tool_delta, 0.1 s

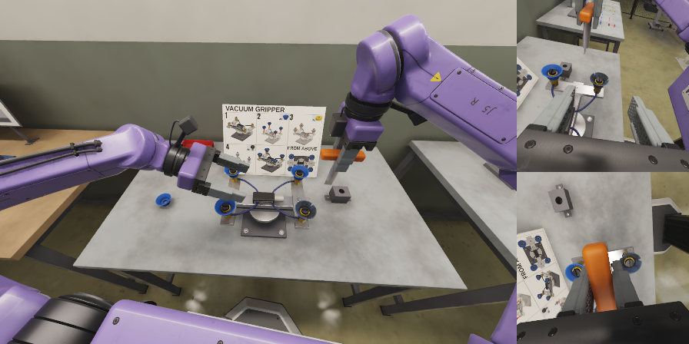R 189 281 291, 1 100 1, -8 1 -100, 28. L -38 299 246, 91 40 -5, -5 0 -100, 74. Base. Head 9 48. Camera 600, 0 74 67, 100 0 0

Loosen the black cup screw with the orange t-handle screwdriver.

R449548511499499498472 L500500500 B500500500
